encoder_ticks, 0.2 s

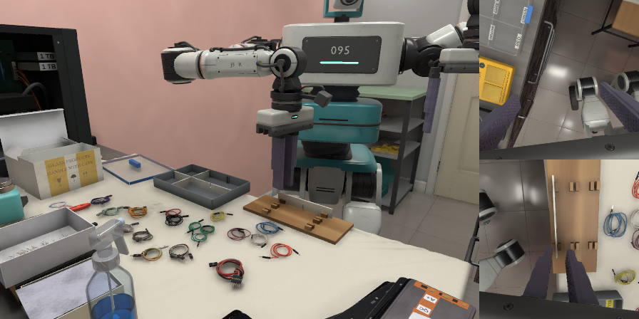R joints 85 33 -87 107 87 -92 21, 421 -110 62, 0 0 -100, 80 -60 0, 22. L joints -20 123 35 132 120 -77 54, 315 265 182, 0 0 -100, 0 -100 0, 128. Torso joints 269. Camera 1098 -43 331, -92 -23 -31, -24 97 0
3017,2422,1063,3266,3033,1000,2288,22,1817,3451,2447,3546,3418,1166,2665,128,269

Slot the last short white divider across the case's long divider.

3019,2374,1062,3230,3027,1002,2214,22,1817,3450,2447,3546,3419,1166,2665,128,269
